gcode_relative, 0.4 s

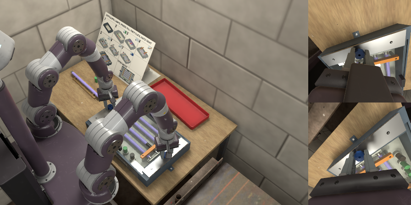R 392 -193 80, 0 0 -100, -87 48 0, 27. L 386 203 79, 0 0 -100, 87 -49 0, 27. Base. Camera -128 -682 1241, 45 48 -75, 73 -68 -1

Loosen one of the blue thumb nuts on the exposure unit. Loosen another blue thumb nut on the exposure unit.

T1 G91 G1 X0.1 Y-0.4 Z0.2 A0.5 B0.0 C47.2 S16.8
T2 G91 G1 X0.0 Y0.2 Z0.3 A-0.3 B0.0 C46.9 S16.8
